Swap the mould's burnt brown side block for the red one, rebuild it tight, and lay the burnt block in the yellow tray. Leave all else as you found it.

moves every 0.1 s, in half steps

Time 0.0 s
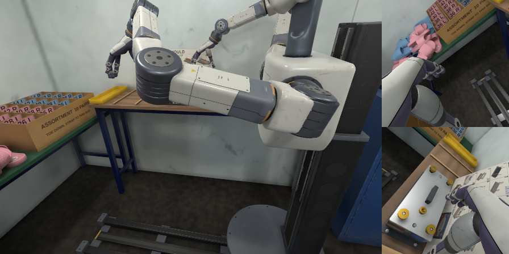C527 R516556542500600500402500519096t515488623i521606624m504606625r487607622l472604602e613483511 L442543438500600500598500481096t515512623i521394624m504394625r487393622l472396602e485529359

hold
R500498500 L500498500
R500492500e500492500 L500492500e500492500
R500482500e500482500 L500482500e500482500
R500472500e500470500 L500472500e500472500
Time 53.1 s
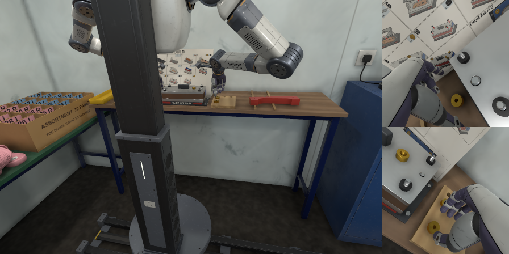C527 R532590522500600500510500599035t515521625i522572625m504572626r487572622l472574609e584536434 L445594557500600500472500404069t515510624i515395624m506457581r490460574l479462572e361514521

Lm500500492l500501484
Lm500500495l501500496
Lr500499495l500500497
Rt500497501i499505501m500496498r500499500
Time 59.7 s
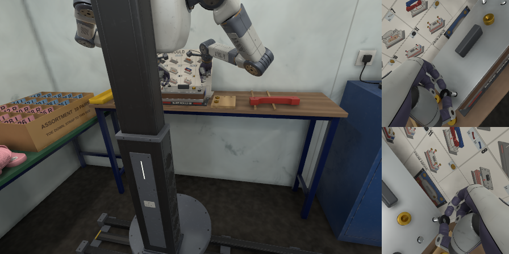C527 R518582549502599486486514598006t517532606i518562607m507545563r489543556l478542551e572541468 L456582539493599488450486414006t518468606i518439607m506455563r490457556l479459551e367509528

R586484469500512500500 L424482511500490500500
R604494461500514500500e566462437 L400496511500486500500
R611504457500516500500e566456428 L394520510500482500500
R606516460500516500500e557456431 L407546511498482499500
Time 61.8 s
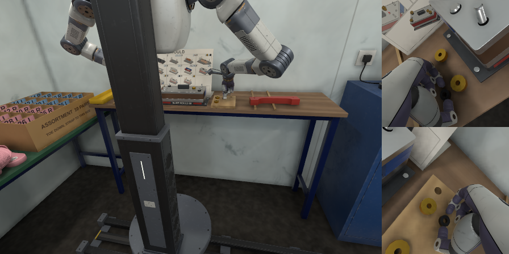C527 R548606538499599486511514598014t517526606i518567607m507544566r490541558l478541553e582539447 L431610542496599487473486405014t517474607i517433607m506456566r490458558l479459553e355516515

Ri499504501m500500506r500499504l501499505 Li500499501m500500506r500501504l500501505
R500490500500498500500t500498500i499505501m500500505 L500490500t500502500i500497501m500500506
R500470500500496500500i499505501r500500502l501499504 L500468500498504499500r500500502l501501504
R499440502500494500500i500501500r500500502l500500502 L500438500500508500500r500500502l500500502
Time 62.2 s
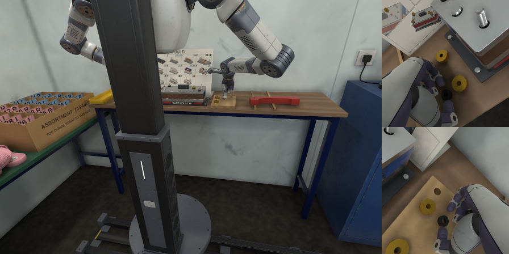C527 R548604538499599486509514599018t517524606i517572608m507543573r490540562l479539558e583538447 L431608542496599487472486405018t517476606i517430608m506456573r490460562l479461558e354514515

R500412500500490500500i500498500r500500502 L500410500500510500500r500500502l500500501
R494398498500488500500r500500502l500500501 L502396501500512500500r500500502e472442501
R481394495500486500500i500498500r500500502 L506388502500512500500r500500502e478440503
R455418490499484502500 L525404513500514500500r500500502
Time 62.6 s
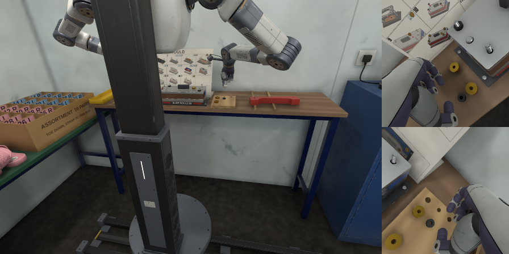C527 R546585537500599486502514599018t517524606i517570608m507543574r490540565l479539560e588531448 L432588542495599488465487407018t517477607i517430608m506456574r490460565l478461559e349504514

R423454483499484502500 L557434531498514499500
R400486476499486502500 L582466549497516501500
R389500472500486500500 L596488558499514502500
R391504473500486500500 L600502560500514500500e589512566
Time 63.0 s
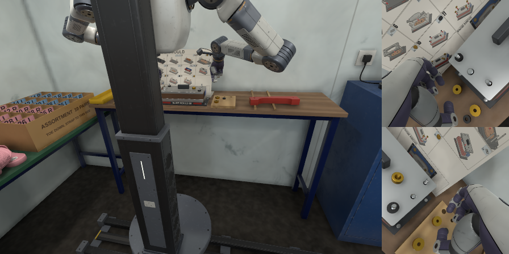C527 R528579533501599487492514599018t517524606i517570608m507543574r490540566l479539560e584536452 L446579550493599487456486412018t517477607i517430608m506456574r490460566l478461559e358503524

R391508473498488499500 L600508558501512498500e591510561
R410524478500490500500 L583522547501510498500
R445546487500494500500 L549546529500506500500
R477556494e486514491 L521558512
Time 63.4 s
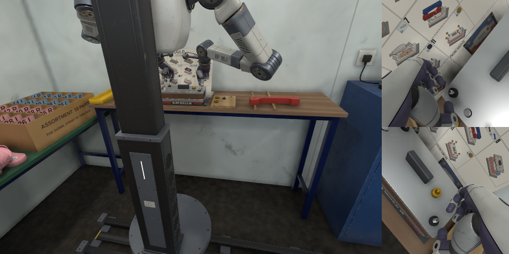C527 R511584529503599487485514598018t517524606i517570608m507543574r490540566l479539560e575544455 L462584560493599487449485415018t517477607i517430608m506456574r490460566l478461559e374506533

R493550495 L506550502
R498532499 L500532500
hold
Li499499501
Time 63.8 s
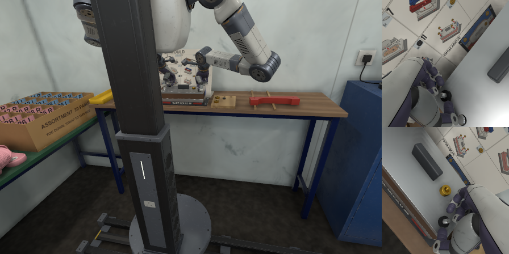C527 R510590529502599488485513598017t517524606i517569606m507543574r490540566l479539560e574544454 L463590560493599488449486415018t517477607i518431606m506456574r490460566l478461559e376509533

Ri500502502 L499508497
hold
R501510496t500505500i500497503 Lt500494500i500504502
Rt500508500i500497502 Lt500492500i500501502
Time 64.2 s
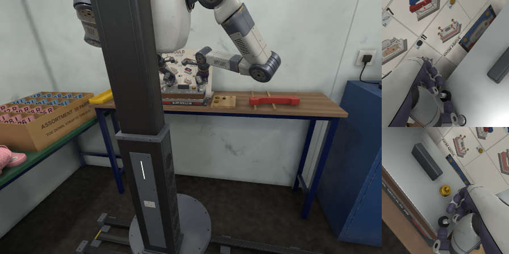C527 R510590529502599488485512598015t517525606i517568606m507543574r490540566l479539560e574544454 L463590560493599488449487415016t517475607i517432606m506456574r490460566l478461559e376510533

Rt500503499i500499501m500500499r500500499l500500499 Lt500497499i500502500m500500499r500500499l501500499
Rt500503499i500497500m500500497r500500497l501500497 Lt500498499i500502500m500500497r500500497l501500497
Rt500501499i500499500 Li500503500
Ri500498501m500500497r500500497l501500497 Lm500500497r500500497l500500497
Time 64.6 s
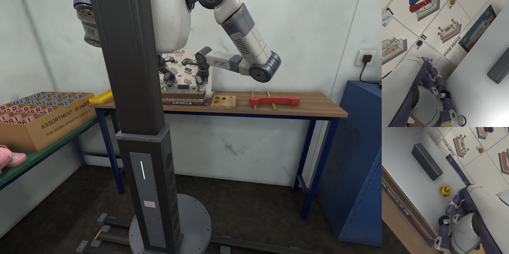C527 R510590529502599488485513598009t517530606i518564605m507543571r490540563l479539557e574544454 L463590560493599488449487415011t517471606i518434606m506456571r490460564l479461557e376510533

Rt501502499i500498501m500500497r500500497l500500498 Lt500498499m500500497r500500497l500500498
Rm500500497l500500498 Lt500498499i500502501m500500497r500500497l500499498
Rt501503500i500498501m500500497r500501498l500501498 Lt500497499m500500497r500499497l500499498
Rr500501498 Lt500496499i500503500m500500497l500499498
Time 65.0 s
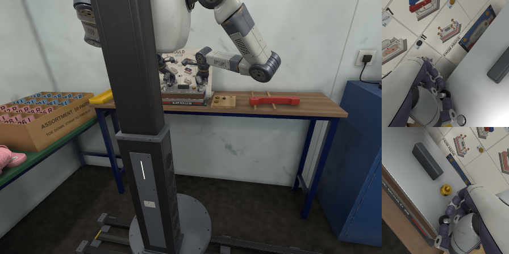C527 R510590529502599487485513598007t518531605i518562605m507543568r490540560l479540555e574544454 L463590560493599488449487415009t517471606i518436606m506456568r490459560l479460554e376510533

Rt500504499i500498501m500501497r500501498l500501498 Li500503500m500500497r500499498l500499498
Ri500498501r500501498l500501498 Lm500500497r500499498l500499498
Rm500501498r500501498 Lt501496499i500502501m500499498
Ri500498501m500501498r500501498l500501498 Lm500499498r499499498
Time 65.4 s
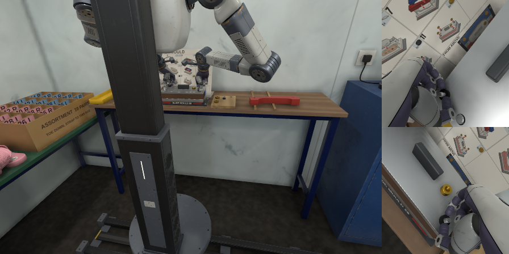C527 R510590528502599487485513598006t517532606i518562605m507544565r490542558l479541552e574544454 L463590560493599488449486415007t517469605i518439605m506456564r490458557l479459552e376510533

R501506498t500504499 L498504499t501496499i500502501
R500494500r500501499 L498492499
R500478500i500497500 L499478502r500499499
R502464501 L499464502t500496499i501504499
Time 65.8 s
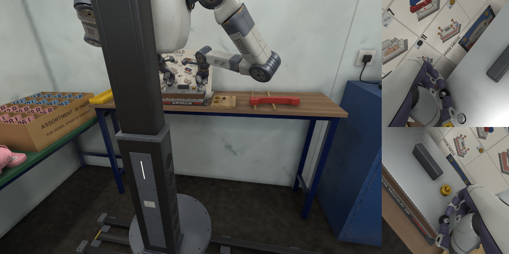C527 R510589528502599486485514598006t517532606i518562607m507545563r490543556l479542551e574544454 L463588560493599488449486415006t518468606i518438607m506455563r490457556l479459551e375509533

R507458498t501504498i501495498 L496460501t500495498
R526462492500502500500 L477462500500498500500i501504498
R553472488500506500500 L453470500500494500500
R586484480500512500500 L422482499500490500500e434472470
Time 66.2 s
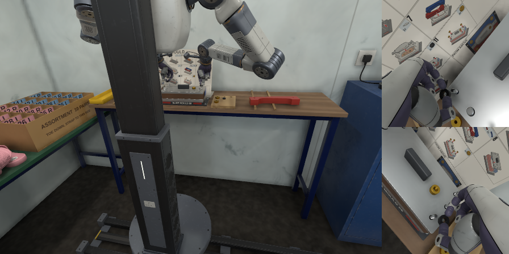C527 R515581527502599487486514598006t518532606i518561607m507545563r490543556l479542551e579541453 L458581560493599488451486414006t518468606i518439607m506455563r490457556l479459551e370505531

R605496474500514500500 L401496498500486500500e424474457
R615504471500516500500 L393518497500482500500e427486450
R613516471500516500500 L403544497500480500500e441502451
R587550478498518499500 L437578498500482500500e477526470
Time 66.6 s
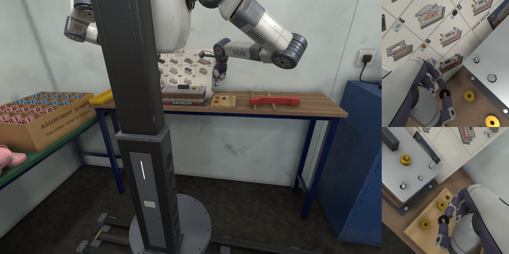C527 R537582522501599487497513599006t518532606i518561607m507545563r490543556l479542551e591528440 L439584560495599487461486409006t518468606i518439607m506455563r490457556l479459551e356502522

R558584487498518499500 L470600502499484502500e509546488
R527604495500516500500 L493608502499486502500e528556499
R509598499500514500500 L499596502500486500500e530552500
R500578500500510500500 L501572498
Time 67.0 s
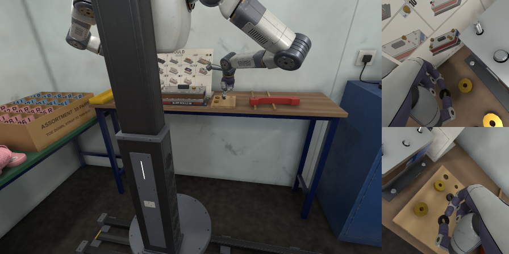C527 R545599520499599486508514599006t518532606i518561607m507545563r490543556l479542551e589531435 L435604560496599486471485405006t518468606i518439607m506455563r490457556l479459551e360511521

R498552499 L501548498500496500500
R500524500 L500524500502498501500
hold
R500502500
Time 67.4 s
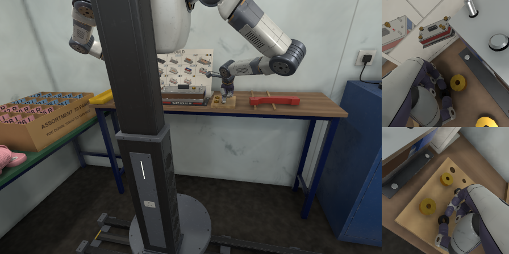C527 R544606520499599486510514599006t518532606i518561607m507545563r490543556l479542551e586534434 L435610560496599487473486405006t518468606i518439607m506455563r490457556l479459551e362515521

hold
hold
Rt500502499i500498499 Lt500498499i500502499
Rt500499500i500499500 Lt500501500i500501500
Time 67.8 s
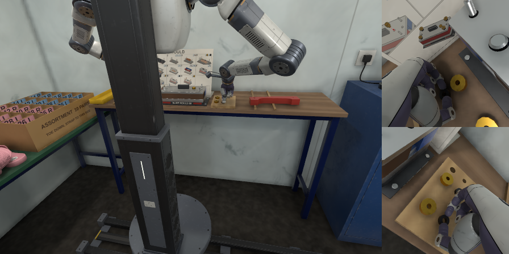C527 R544606520499599486510514599006t518532606i518561607m507545563r490543556l479542551e586534434 L435610560496599487473486405006t518468606i518439607m506455563r490457556l479459551e362516521

Rt500498500i500502500 Lt500502500i500498500
Rt500495500i500505500 Lt500505500i500495500
Rt500495500i500506500 Lt499505500i499494500m500501503r500501502l500501502
Ri499504500m500500501r500500501l500500501 Lm500500506r500500504l500501504
